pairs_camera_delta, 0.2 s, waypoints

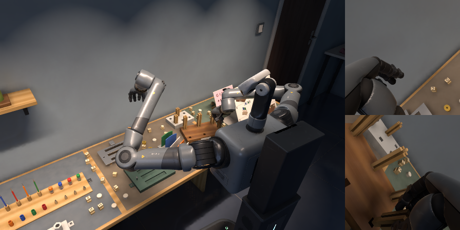R 294 37 1525, 28 67 69, -50 -50 70, 15, tips 17 30 123, 25 63 124, 6 60 125, -14 43 57. L -164 -57 1264, -2 82 57, 48 51 -71, 96, tips 17 13 122, 29 -106 123, 6 -107 125, -18 -107 121. Base. Camera 1012, 2 -82 -57

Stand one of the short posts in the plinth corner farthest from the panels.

R: position x=+0 y=+0 z=+0 rotation rx=+0.1 ry=-0.2 rz=-0.1 grip=-15 thumb thumb_x=+3 thumb_y=+30 thumb_z=-12 index index_x=-1 index_y=-16 index_z=-6 middle middle_x=+0 middle_y=-17 middle_z=-9 ring ring_x=+0 ring_y=+0 ring_z=+0 | L: position x=+0 y=+0 z=+0 | base forward=+0 left=+0 turn_left=+0.0
